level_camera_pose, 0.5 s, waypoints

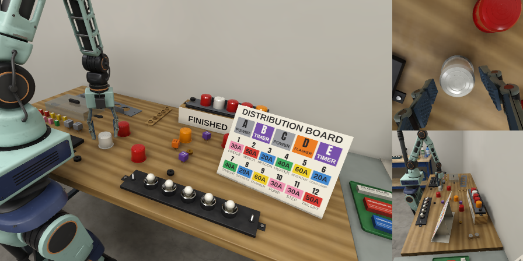R -330 499 809, -1 100 -1, 94 1 33, 69. Base. Camera 558, 4 49 87, 100 -8 0
R418625452499600499594501533069 B500500500

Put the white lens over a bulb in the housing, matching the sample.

R418627452499600499594501534048
